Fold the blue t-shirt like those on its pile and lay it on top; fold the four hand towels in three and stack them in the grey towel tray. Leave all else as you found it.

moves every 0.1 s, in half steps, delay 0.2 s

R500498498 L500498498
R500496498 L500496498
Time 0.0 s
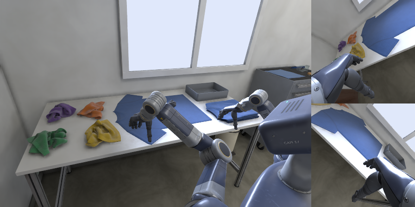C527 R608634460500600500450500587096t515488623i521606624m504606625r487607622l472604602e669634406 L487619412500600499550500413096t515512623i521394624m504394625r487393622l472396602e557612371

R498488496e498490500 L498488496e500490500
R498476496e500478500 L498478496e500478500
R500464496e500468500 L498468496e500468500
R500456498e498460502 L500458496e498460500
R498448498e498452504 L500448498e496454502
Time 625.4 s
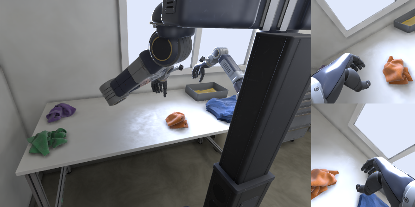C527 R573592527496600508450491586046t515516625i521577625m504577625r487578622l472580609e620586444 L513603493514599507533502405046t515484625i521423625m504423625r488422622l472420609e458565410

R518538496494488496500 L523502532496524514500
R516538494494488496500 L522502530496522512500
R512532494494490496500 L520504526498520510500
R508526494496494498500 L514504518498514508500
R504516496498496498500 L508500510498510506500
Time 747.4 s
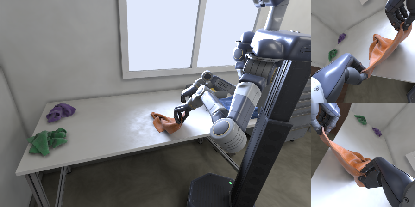C527 R556633510501600499400501503000t517543623i522554626m503548625r487547621l472549609e649614489 L540633460499600499581500441000t516461625i522449626m504451626r487453622l472451610e560586365

R502498492 B487536459
B484543451
B482549444
B481554437
B480558432
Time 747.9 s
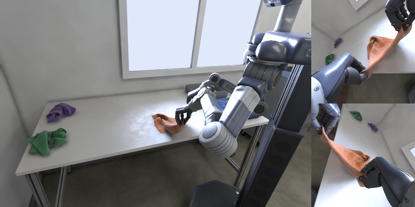C527 R566632500500600500402501519000t517543623i522554626m503548625r487547621l472549609e654614465 L542633454499600500570500429000t516461625i522449626m504451626r487453622l472451610e546586357

B479561429
B479564427
B478565425
Lt506457474 B478565424
B478564426
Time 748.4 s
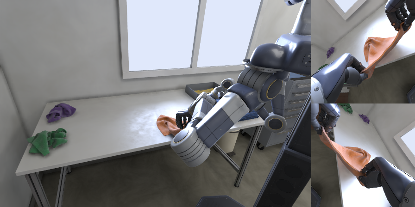C527 R579632481500600499411501545000t517543623i522554626m503548625r487547621l472549609e653614424 L542633444499600500548500412000t516461624i522449626m504451626r487453622l472451610e520586349

B479561429
B480558432
B481554437
B483549443
B485542451
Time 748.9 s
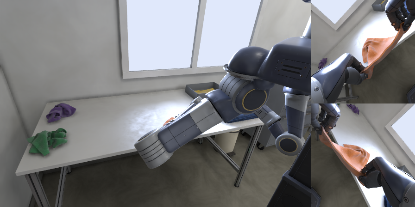C527 R585632460500600500426500567000t517543623i522554626m503548625r487547621l472549609e642614385 L540633434499600500523500403000t516460624i522449626m504451626r487453622l472451610e494586349

B487536458
B489528467
B492520476
B495512485
hold
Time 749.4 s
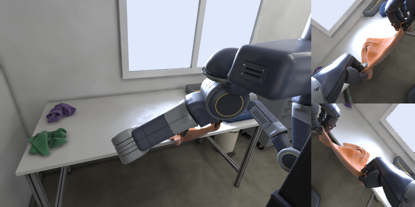C527 R586632448500600500437501578000t518543623i522554626m503548625r487547621l472549609e632614366 L538633429500600500508501400000t516460624i522449626m504451626r487453622l472451610e480586353

hold
B500500500
hold
hold
hold
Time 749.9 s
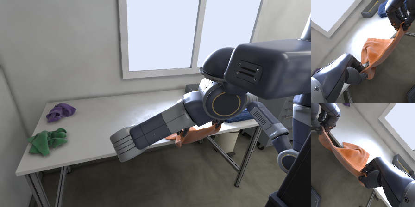C527 R587633448500600499438501578000t518543623i522554626m503548625r487547621l472549609e631614365 L538633429499600500507500400000t516460624i522449626m504451626r487453622l472451610e478586353

hold
hold
hold
B498500500
B489500500
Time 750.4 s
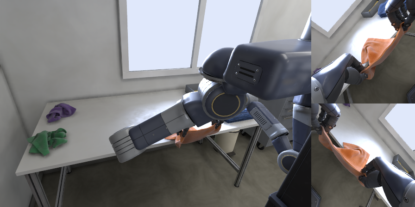C527 R587632448500600499438501578000t518543623i522554626m503548625r487547621l472549609e631614365 L538633429499600500507500400000t516460624i522449626m504451626r487453622l472451610e478586353

B474500501
B459500502
B449500503
B446500502
B449500502
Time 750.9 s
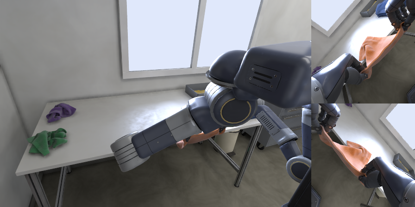C527 R592632433500600499437501578000t518543623i522554626m503548625r487547621l472549609e636613348 L543633414499600500508500400000t516460624i522449626m504451626r487453622l472451610e484586337

B459500502
B474500501
B490500500
hold
hold
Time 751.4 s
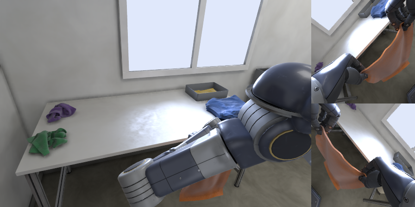C527 R599632414500600500437500578000t518543623i522554626m503548625r487547621l472549609e643614332 L550632394499600501508501400000t516460624i522449626m504451626r487453622l472451610e491586319

hold
hold
hold
hold
hold
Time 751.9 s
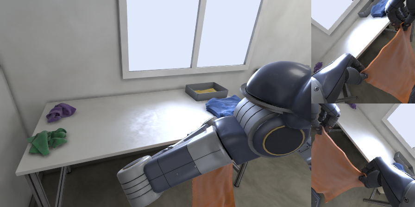C527 R598632415500600500437501578000t518543623i522554626m503548625r487547621l472549609e643613332 L550633396499600500508500400000t516460624i522449626m504451626r487453622l472451610e491586319

hold
hold
hold
hold
hold
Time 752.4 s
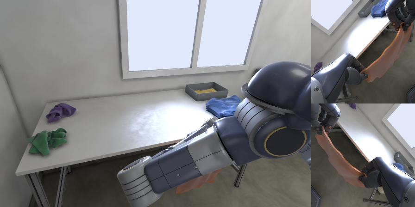C527 R598633415500600499437501578000t518543623i522554626m503548625r487547621l472549609e643614332 L550633396499600500508500400000t516460624i522449626m504451626r487453622l472451610e491586319

hold
hold
hold
hold
hold
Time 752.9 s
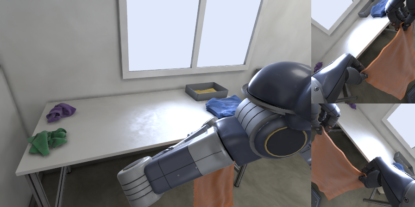C527 R598633415500600499437501578000t518543623i522554626m503548625r487547621l472549609e643614332 L550633396499600500508500400000t516460624i522449626m504451626r487453622l472451610e491586319

hold
hold
hold
hold
hold
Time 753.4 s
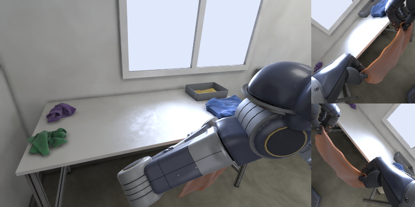C527 R598632415500600499437501578000t518543623i522554626m503548625r487547621l472549609e643614332 L550633396499600500508500400000t516460624i522449626m504451626r487453622l472451610e491586319

hold
hold
hold
hold
hold
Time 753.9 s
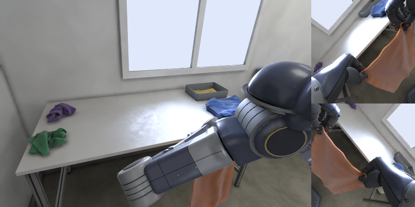C527 R598632415500600499437501578000t518543623i522554626m503548625r487547621l472549609e643614332 L550633396499600500508500400000t516460624i522449626m504451626r487453622l472451610e491586319

hold
hold
hold
hold
hold
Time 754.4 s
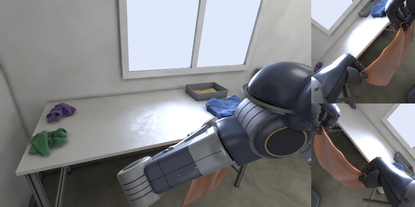C527 R598632415500600499437501578000t518543623i522554626m503548625r487547621l472549609e643614332 L550633396499600500508500400000t516460624i522449626m504451626r487453622l472451610e491586319

hold
hold
hold
hold
hold
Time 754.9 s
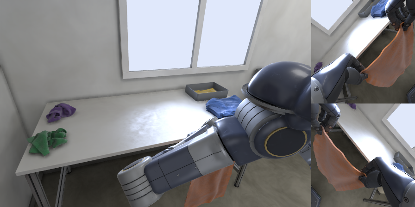C527 R598632415500600499437501578000t518543623i522554626m503548625r487547621l472549609e643614332 L550633396499600500508500400000t516460624i522449626m504451626r487453622l472451610e491586319

hold
hold
hold
hold
hold
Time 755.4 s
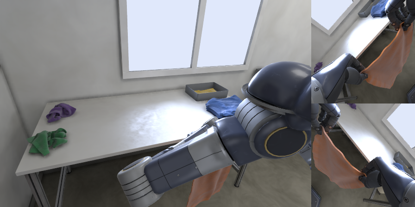C527 R598632415500600499437501578000t518543623i522554626m503548625r487547621l472549609e643614332 L550633396499600500508500400000t516460624i522449626m504451626r487453622l472451610e491586319

hold
hold
hold
hold
hold
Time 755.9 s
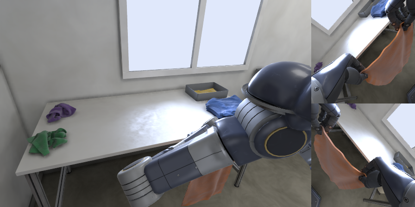C527 R598632415500600499437501578000t518543623i522554626m503548625r487547621l472549609e643614332 L550633396499600500508500400000t516460624i522449626m504451626r487453622l472451610e491586319

hold
hold
hold
hold
hold
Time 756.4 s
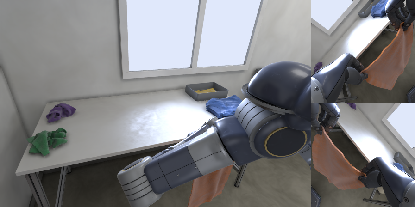C527 R598632415500600499437501578000t518543623i522554626m503548625r487547621l472549609e643614332 L550633396499600500508500400000t516460624i522449626m504451626r487453622l472451610e491586319

hold
hold
hold
hold
hold
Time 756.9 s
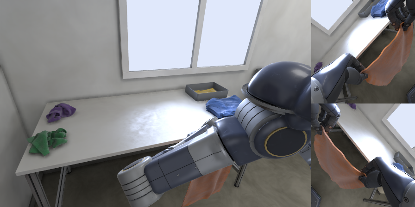C527 R598632415500600499437501578000t518543623i522554626m503548625r487547621l472549609e643614332 L550633396499600500508500400000t516460624i522449626m504451626r487453622l472451610e491586319

hold
hold
hold
hold
hold
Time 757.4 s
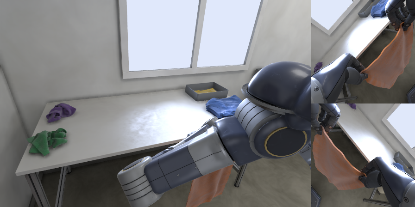C527 R598632415500600499437501578000t518543623i522554626m503548625r487547621l472549609e643614332 L550633396499600500508500400000t516460624i522449626m504451626r487453622l472451610e491586319

hold
hold
hold
hold
hold
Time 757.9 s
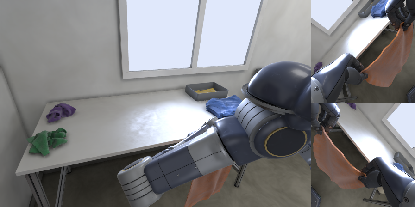C527 R598632415500600499437501578000t518543623i522554626m503548625r487547621l472549609e643614332 L550633396499600500508500400000t516460624i522449626m504451626r487453622l472451610e491586319

hold
hold
hold
hold
hold
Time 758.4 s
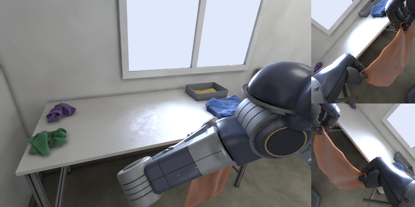C527 R598632415500600499437501578000t518543623i522554626m503548625r487547621l472549609e643614332 L550633396499600500508500400000t516460624i522449626m504451626r487453622l472451610e491586319

hold
hold
hold
hold
hold
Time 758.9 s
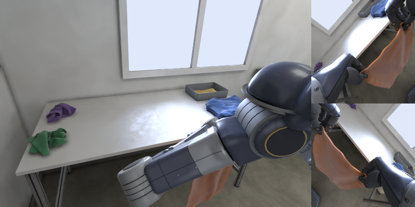C527 R598632415500600499437501578000t518543623i522554626m503548625r487547621l472549609e643614332 L550633396499600500508500400000t516460624i522449626m504451626r487453622l472451610e491586319

hold
hold
hold
hold
hold
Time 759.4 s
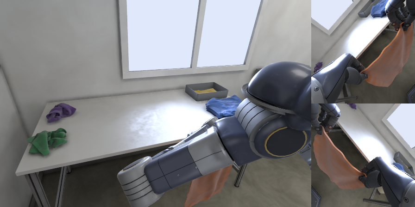C527 R598632415500600499437501578000t518543623i522554626m503548625r487547621l472549609e643614332 L550633396499600500508500400000t516460624i522449626m504451626r487453622l472451610e491586319

B503500500
B510500500
B519500500
B528500500
B536500500
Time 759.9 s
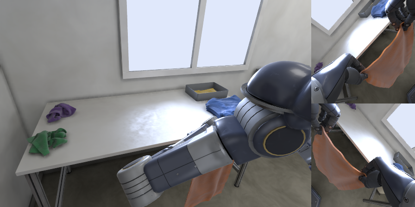C527 R597632418500600500437500578000t518543623i522554626m503548625r487547621l472549609e642614336 L548632399499600501508501400000t516460624i522449626m504451626r487453622l472451610e489586323

B542500501
B547500501
B552500500
B556500500
B558500500
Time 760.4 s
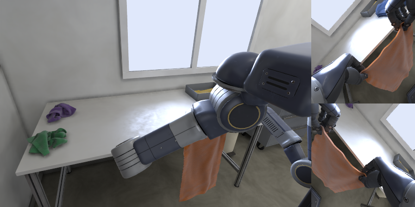C527 R588632441500600500437501578000t518543623i522554626m503548625r487547621l472549609e633614359 L539633422499600500508501400000t516460624i522449626m504451626r487453622l472451610e481586345

B559499501
B559499501
B558500500
B555500500
B551500500
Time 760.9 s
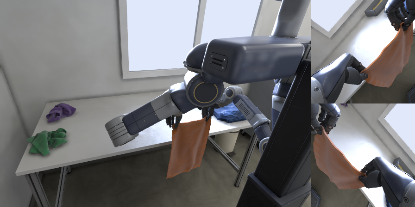C527 R576633472500600499437501577000t518543623i522554626m503548625r487547621l472549609e621614389 L527633452499600500508500400000t516460624i522449626m504451626r487453622l472451610e469586375

B547500500
B541500500
B534500501
B526500501
B518500500
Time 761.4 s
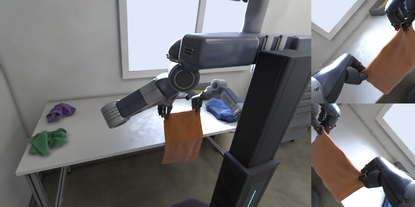C527 R566633495500600499437501577000t518543623i522554626m503548625r487547621l472549609e612613411 L518633475499600500508500400000t516460624i522449626m504451626r487453622l472451610e460586398

B509500500
hold
hold
hold
hold
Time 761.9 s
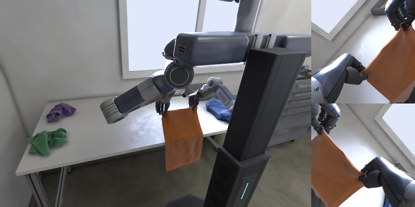C527 R565632499500600500437501577000t518543623i522554626m503548625r487547621l472549609e610613416 L516632479499600500509500400000t516460624i522449626m504451626r487453622l472451610e458586402

hold
hold
hold
hold
hold
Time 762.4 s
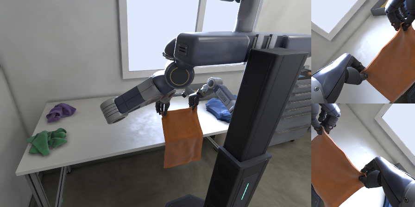C527 R565633499500600499437501577000t518543623i522554626m503548625r487547621l472549609e610614416 L516633479499600500508500400000t516460624i522449626m504451626r487453622l472451610e458586402

hold
hold
hold
hold
hold
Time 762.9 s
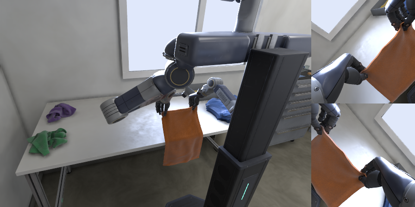C527 R565633499500600499437501577000t518543623i522554626m503548625r487547621l472549609e610614416 L516633479499600500509500400000t516460624i522449626m504451626r487453622l472451610e458586402

hold
hold
R500504508 L498502508502500500500
R496508520502500502500 L496508520
R495512532504500504500 L493512532504500500500
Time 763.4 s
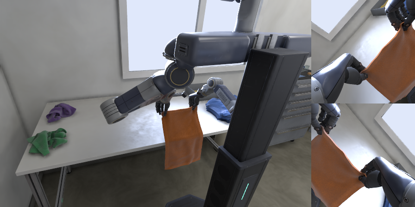C527 R565633500500600499437501577000t518543623i522554626m503548625r487547621l472549609e611614417 L516633480499600501509501400000t516460624i522449626m504451626r487453622l472451610e458586402

R493516538506502504500 L491514540506502500500
R491516544506502504500 L489516544508502500500
R489516546506500506500 L487516546508500500500
R489516548506500506500 L487516548508500500500
R489516548506502506500 L487514548508500502500e502502524
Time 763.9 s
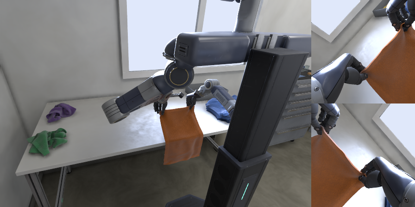C527 R561637511497600504437495577000t518543623i522554626m503548625r487547621l472549609e615617427 L513637491499600506508506400000t516460624i522449626m504451626r487453622l472451610e459587406

R487512550506502506500 L485512548508500502500e502500526
R487510548506500506500 L483510550508500500500
R487508548508500504500 L485508548506502500500
R485506546508502504500 L485504546506502500500
R483502546506500506500 L483502548508500500500
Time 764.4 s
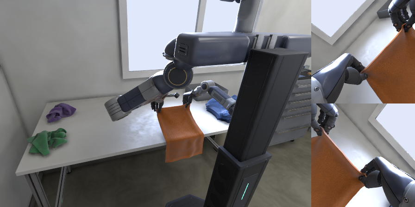C527 R557641525493599509438488577000t518543623i522554626m503548625r487547621l472549609e623618442 L508641506499599512507512401000t516460624i522449626m504451626r487453622l472451610e460588412

R483500548506500506500 L481500548508500502500
R483500548e523484566 L483498548508500502500e502492528
R483500548504500504500e517482564 L483498548508500500500
R483498548506500504500e509484556 L481498548506500500500
R483498548506500504500e505484552 L481498548506500500500
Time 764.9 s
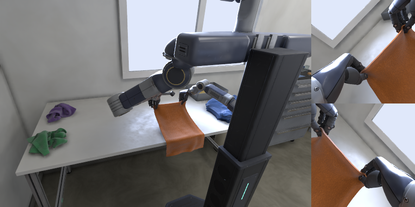C527 R552642539489598514438482577000t517543623i522554626m503548625r487547621l472549609e628615459 L503641520498598518507518402000t516460624i522449626m504451626r487453622l472451610e461586419

R483498548506500504500 L481498548506500500500
R483498548506500506500 L481498548506500500500
R483498548 L481498548508500502500
R483498548504502504500 L483498548508500502500
R483498550506502504500 L483498548506500500500
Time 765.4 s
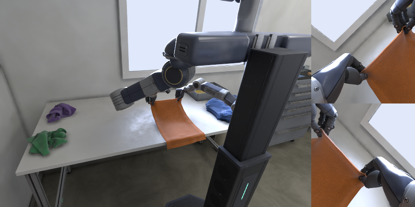C527 R546642553485597518439477576000t517543623i522554626m503548625r487547621l472549609e628610473 L497641534498597523507523403000t516460624i522449626m504451626r487453622l472451610e463584428

R481498548506500504500 L481498548506500500500e509486538
R483498546506500504500 L481498546506500500500e511486536
R485498542504500504500 L485498540506500500500e513488532
R489498532504500504500 L489496532506498500500e510490526
R492498522 L490498522e510494520
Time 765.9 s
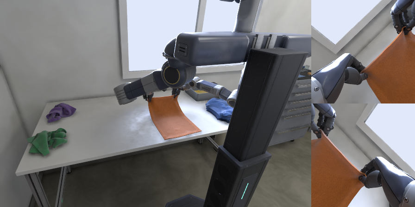C527 R541641567482596522440472575000t517543623i522554626m503548625r487547621l472549609e624604484 L492642547498596528507528404000t516460624i522449626m504451626r487453622l472451610e465581437

R496498510 L496498510502500502500e506498512
R500496502
R502498498502500500500 L502498498502500500500
R502498498
hold
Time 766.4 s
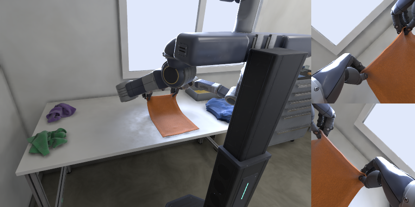C527 R540641570481595523440470575000t517543623i522554626m503548625r487547621l472549609e623603486 L490641551498595530507530405000t516460624i522449626m504451626r487453622l472451610e466580439

hold
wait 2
R504500490 L504500488
R508500482502500502500 L508502480
R514502474 L514504472502502500500
R515504468502502502500 L515504466504502500500
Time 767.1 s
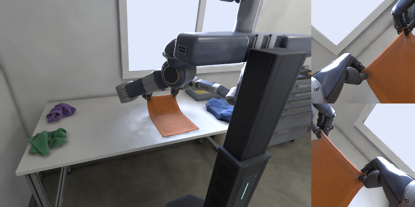C527 R540642569481595524441469574000t517543623i522554626m503548625r487547621l472549609e624604484 L491642549498595530507530405000t516460624i522449626m504451626r487453622l472451610e466582437

R517508464502502504500 L517508460506502500500
R519510462504502504500 L517508458506502500500
R519510460506502502500 L519510458506502500500
R517510460504502502500e511518452 L519512458506502502500e509530460
R517512462504502504500 L519512460506502502500e511528458
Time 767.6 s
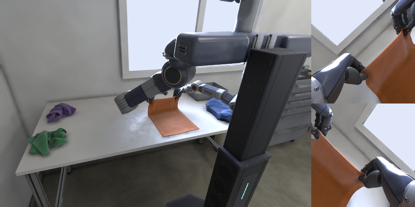C527 R545644559479594527443465574000t517543623i522554626m503548625r487547621l472549609e627611471 L496644539498594535505535406000t516460624i522449626m504451626r487453622l472451610e467591425

R519514464504500504500 L517514460506502500500
R517516464506500504500 L517516460
R515516464506502504500 L517518462506502500500
R515520464504502504500 L515520462506502500500
R515524466504502504500 L515524462506502500500
